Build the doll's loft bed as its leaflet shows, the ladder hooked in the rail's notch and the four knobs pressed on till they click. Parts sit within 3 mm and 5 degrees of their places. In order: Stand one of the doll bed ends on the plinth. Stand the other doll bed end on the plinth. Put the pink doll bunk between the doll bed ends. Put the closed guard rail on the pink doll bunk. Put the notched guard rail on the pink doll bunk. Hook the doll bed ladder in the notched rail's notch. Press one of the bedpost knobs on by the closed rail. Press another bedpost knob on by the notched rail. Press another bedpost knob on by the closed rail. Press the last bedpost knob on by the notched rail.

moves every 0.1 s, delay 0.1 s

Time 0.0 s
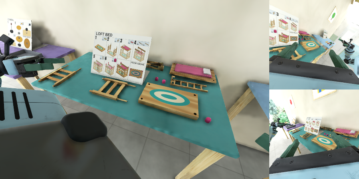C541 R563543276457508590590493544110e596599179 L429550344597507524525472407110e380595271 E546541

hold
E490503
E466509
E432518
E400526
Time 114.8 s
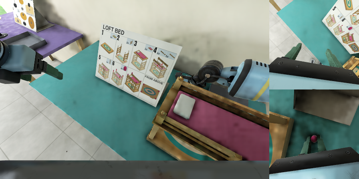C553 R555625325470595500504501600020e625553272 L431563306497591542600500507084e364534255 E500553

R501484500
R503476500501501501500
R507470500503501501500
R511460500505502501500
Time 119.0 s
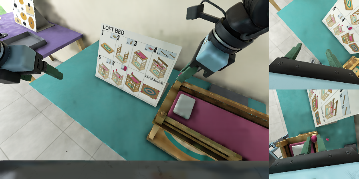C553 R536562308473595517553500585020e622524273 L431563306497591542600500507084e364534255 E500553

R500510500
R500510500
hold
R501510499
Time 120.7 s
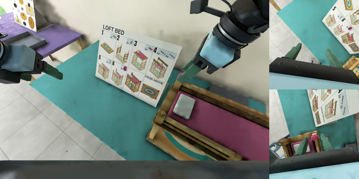C553 R537558307474595516554501584044e622523273 L431563306497591542600500507084e364534255 E500553

R511467501498498501500
R515464503496498502500
R520458505494497502500
R523453506493496502500
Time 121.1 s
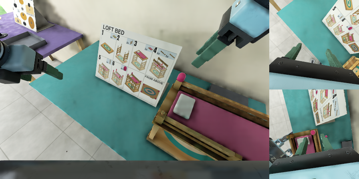C553 R542544308471595511552506585044e623518270 L431563306497591542600500507084e364534255 E500553

R525451507493496503500
R526451508493496503500
R528453511494493502500e489482503
R529459515496490500500
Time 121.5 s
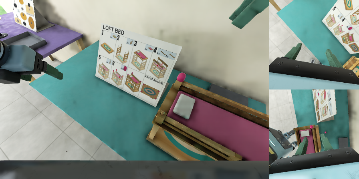C553 R553522311467594499545517588044e622514270 L431563306497591542600500507084e364534255 E500553

R529473522500486496500e483481506
R528488528504483493500e485480501
R525505530508481491500e490486500
R522519528510481491500
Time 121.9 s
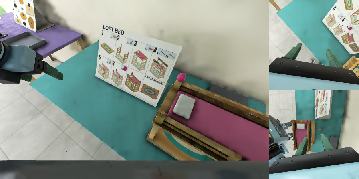C553 R567513322474596495522511597044e615504271 L431563306497591542600500507084e364534255 E500553

R517536522509484493500
R512548514507488496500
R506556504505493499500
R500558496
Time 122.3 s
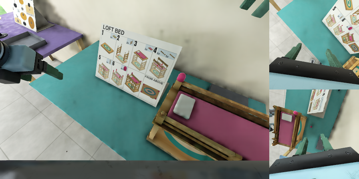C553 R572532328481598501504500600044e620513271 L431563306497591542600500507084e364534255 E500553

R497559491501500502500e522526487
R497559490500500502500
R498559491500500503500
R497559491500500503500
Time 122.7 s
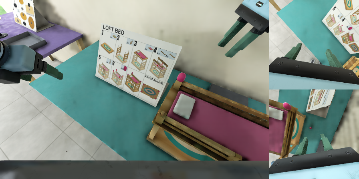C553 R571558325478598501504499600044e629525266 L431563306497591542600500507084e364534255 E500553

R497559491
R497559491500500502500e510520490
R497559491500499503500e508519491
R497558491500499503500e506520493
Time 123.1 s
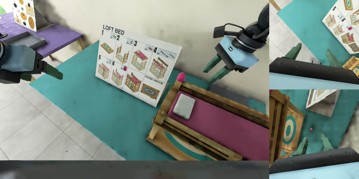C553 R569583321475597501503500600044e633534262 L431563306497591542600500507084e364534255 E500553

R497557491500500502500e504520495
R497553492500500502500e503518496
R498546492500500502500e503516495
R499537494500500502500e502514496
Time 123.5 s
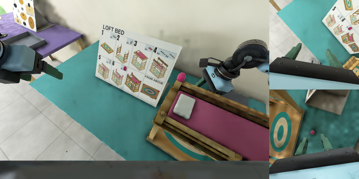C553 R568606317472596500503500600044e635543260 L431563306497591542600500507084e364534255 E500553

R499524497e501507498
R499516497
R499508499
R500505499
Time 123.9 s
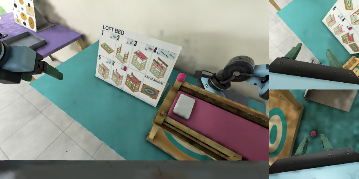C553 R568614316471596501503500600044e635545260 L431563306497591542600500507084e364534255 E500553

hold
hold
hold
R498506500
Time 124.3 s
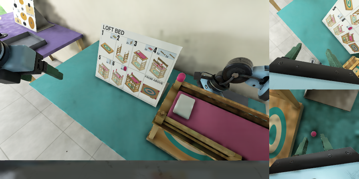C553 R568615316471596501503500600044e635546260 L431563306497591542600500507084e364534255 E500553

R496513499500501501500
R495518499
R495518499
R496515500
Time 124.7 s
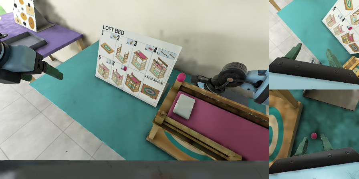C553 R566621315470596501504500600044e634548261 L431563306497591542600500507084e364534255 E500553

R497511500
R498507500
R498504500
R499502500
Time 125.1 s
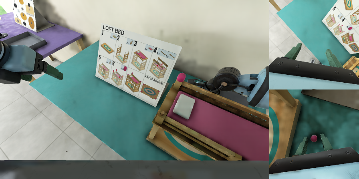C553 R565625315471596501504500600044e633550262 L431563306497591542600500507084e364534255 E500553

hold
hold
R501500500500500499460
R501501500500501499460
R500501499500500500460
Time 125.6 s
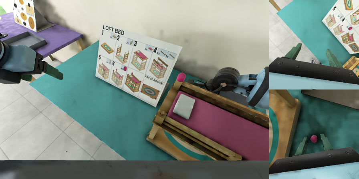C553 R565625315471596501504500600037e633550262 L431563306497591542600500507084e364534255 E500553

R500500499500500500470
hold
hold
hold
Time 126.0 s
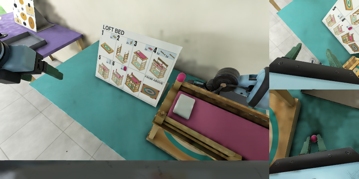C553 R565625315471596501504500600020e633550262 L431563306497591542600500507084e364534255 E500553

hold
R500492500
R501484502
R505477507498501500500
R511473514496503500500
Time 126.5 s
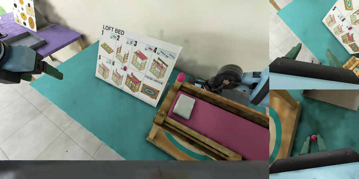C553 R566621316471596501504500600020e633549262 L431563306497591542600500507084e364534255 E500553

R516468523494505501500
R520463529493506501500e493485512
R519458532494507502500
R515454531496507503500
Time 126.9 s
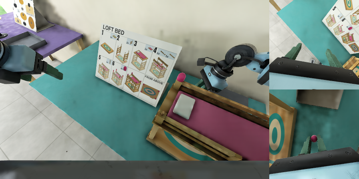C553 R574603328469595495514510599020e631542266 L431563306497591542600500507084e364534255 E500553

R508450529499508505500
R501448527503508507500
R493448523507508508500
R488449519508509509500e500485499
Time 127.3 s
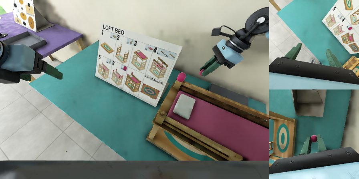C553 R575584338461592499523510597020e629538268 L431563306497591542600500507084e364534255 E500553

R485447514508509508500e500483497
R483446507508509506500e500482497
R480448496505509501500
R479452485501509496500
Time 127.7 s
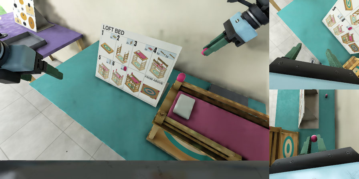C553 R567559342454587517537501593020e629529267 L431563306497591542600500507084e364534255 E500553

R479457476498508492500
R480465471495507490500
R483473472495505490500
R487478477496504492500
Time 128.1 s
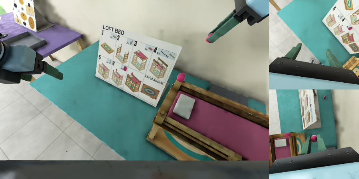C553 R559543331468593517546500589020e625519269 L431563306497591542600500507084e364534255 E500553

R492485484497503495500
R494490490497502497500
R497495494498501498500
R498497497
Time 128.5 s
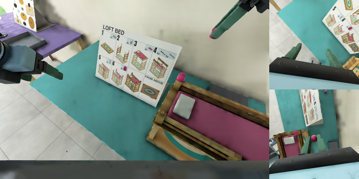C553 R556538326474595515549500587020e623515269 L431563306497591542600500507084e364534255 E500553

R499499499500500499500
hold
R500500500
hold
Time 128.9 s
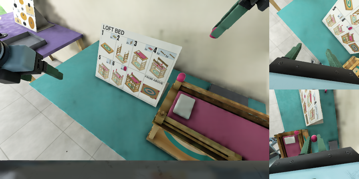C553 R556538326475596514549500587020e622514270 L431563306497591542600500507084e364534255 E500553

B499500499
B494502493
B486506481
B477510466
B468515452
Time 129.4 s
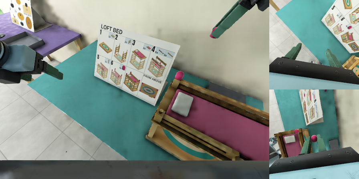C553 R556538326475596514549500587020e623514265 L431563306497591542600500507084e364534255 E500553

B460518442
B454521434
B450523429
B449525426
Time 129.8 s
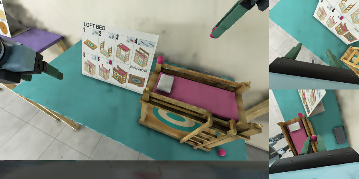C553 R556538326475596514549500587020e623514263 L431563306497591542600500507084e365534256 E500553

B450524426
B452523429
B456521435
B462518444
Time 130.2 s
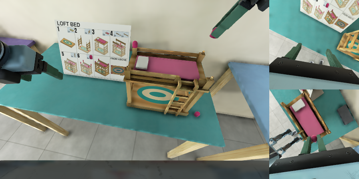C553 R556538326475596515549500587020e622515270 L431563306497591542600500507084e364534255 E500553

B470514455
B478510468
B488505482
hold
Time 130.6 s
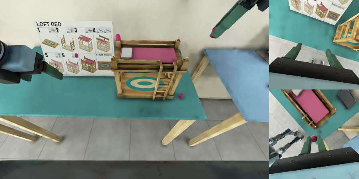C553 R556538326475596515549500587020e623515270 L431563306497591542600500507084e365534256 E500553

hold
hold
hold
hold
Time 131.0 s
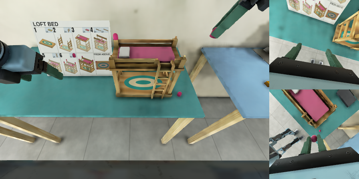C553 R556538326475596514549500587020e622514269 L431563306497591542600500507084e364534255 E500553

hold
hold
R496506504
R490512509
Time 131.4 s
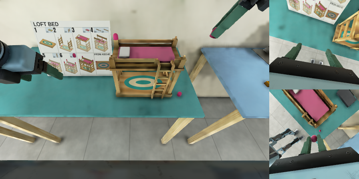C553 R556538326475596515549500587020e622515270 L431563306497591542600500507084e364534255 E500553

R483520515
R480526518
R482527516500501500500
R487524511
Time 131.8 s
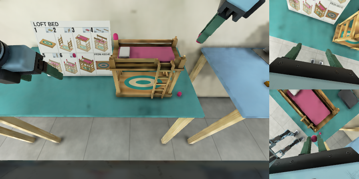C553 R550546331475596514549500587020e618517275 L431563306497591542600500507084e364534255 E500553

R494519506
R498516502
R500511500
R500506499
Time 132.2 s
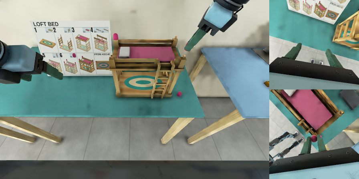C553 R546554334475596515550500587020e617520278 L431563306497591542600500507084e364534255 E500553

R500502500
hold
hold
hold
R500505500
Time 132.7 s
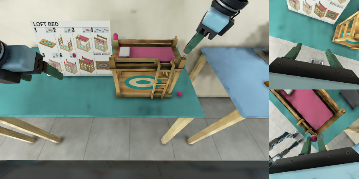C553 R546556334475596515550500587020e617521277 L431563306497591542600500507084e364534255 E500553

R499510501
R500511501
R500508500
R500506500
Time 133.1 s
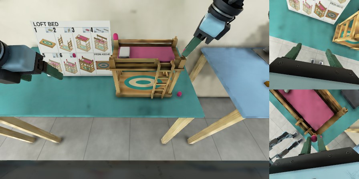C553 R546560335475596515550500587020e617522278 L431563306497591542600500507084e364534255 E500553

R500504500
hold
hold
R500500500
Re501496498
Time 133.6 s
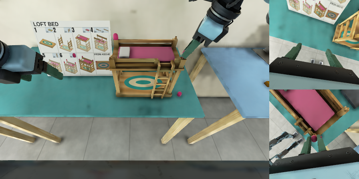C553 R546561335475596515550500587020e618523278 L431563306497591542600500507084e364534255 E500553

hold
hold
R500505500
R500508500501500500500
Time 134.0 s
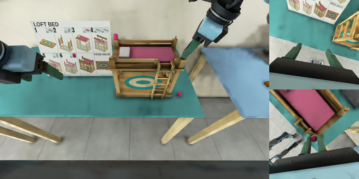C553 R546562335475596515550500587020e618523277 L431563306497591542600500507084e364534255 E500553

R500509500
R500508500
R500509500
R500510500
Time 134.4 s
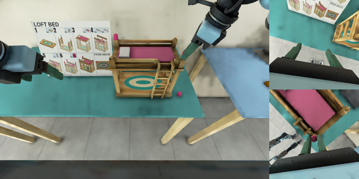C553 R546563335474595517550498586020e618524277 L431563306497591542600500507084e364534255 E500553

hold
hold
R500505499
R500501499499500499523
R500500500
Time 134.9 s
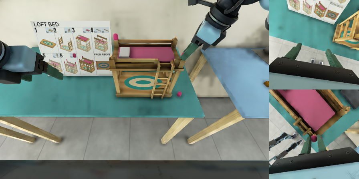C553 R546563335474595516550499586021e618524277 L431564306497591542600500507084e364534255 E500553

hold
hold
hold
hold
